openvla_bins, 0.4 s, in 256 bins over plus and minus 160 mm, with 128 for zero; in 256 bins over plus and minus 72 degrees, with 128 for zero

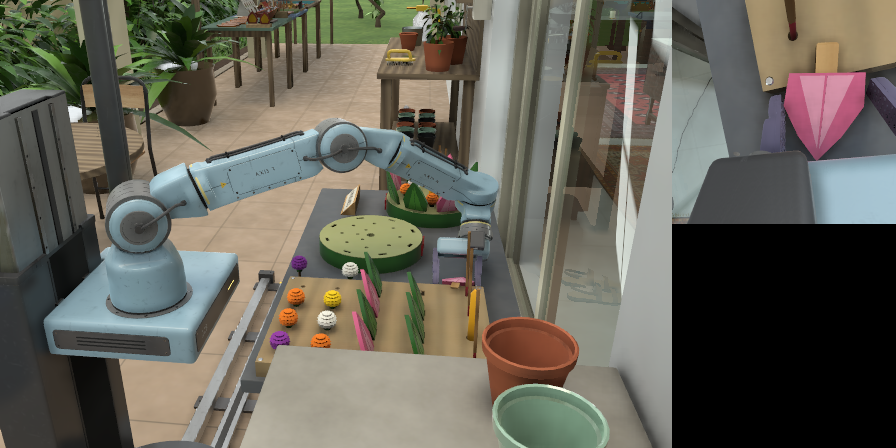R 282 117 1297, -9 94 -34, -99 -4 16, 72. Base. Camera 629, -1 -92 -40

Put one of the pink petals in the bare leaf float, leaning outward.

128 128 128 128 127 128 221 128 128 128
